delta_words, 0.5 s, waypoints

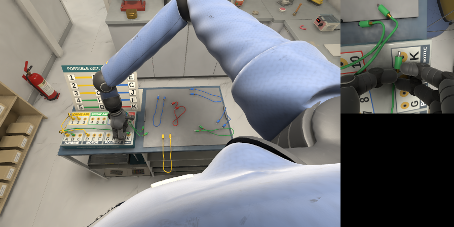R -263 834 384, -2 99 -14, -12 -14 -98, 0, tips 0 -11 158, 15 14 160, -15 6 160. Base. Head -25 58. Camera 900, 0 85 52, 100 0 0

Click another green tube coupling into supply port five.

R up 30 away 1t500504498i500496499m500496498 B500500500 E501500
